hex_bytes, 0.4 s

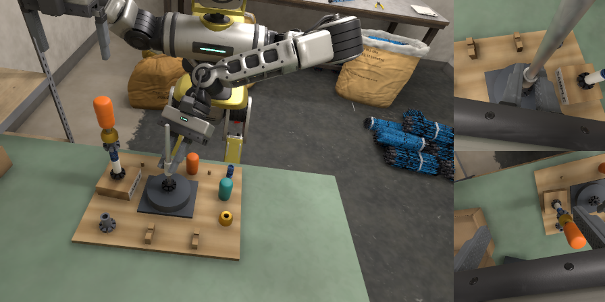R -267 285 542, 0 100 0, 100 0 -5, 110. L -72 478 427, -33 68 -65, -89 0 46, 16. Base. Camera 607, 8 70 71, 99 -12 0

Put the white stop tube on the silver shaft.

8008008008008008000006DA802906800800800FFF800800800
